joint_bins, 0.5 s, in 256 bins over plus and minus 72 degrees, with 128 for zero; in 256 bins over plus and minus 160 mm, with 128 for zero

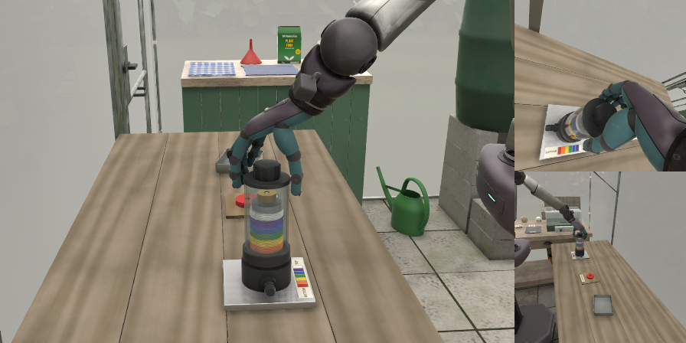R joints -32 22 0 105 -47 36 82, 520 205 180, -1 1 -100, 97 -26 -1, 78, tips 15 0 125, 21 93 125, 4 93 126, -13 94 122, -28 94 107. Torso joints 737. Base. Camera 424 1017 499, 13 -93 -35, -99 -13 0

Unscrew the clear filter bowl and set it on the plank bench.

119 157 116 82 165 200 191 208 128 128 128 128 128 128 128 128 128 128 128 128 128 128 128 128 128 128 128
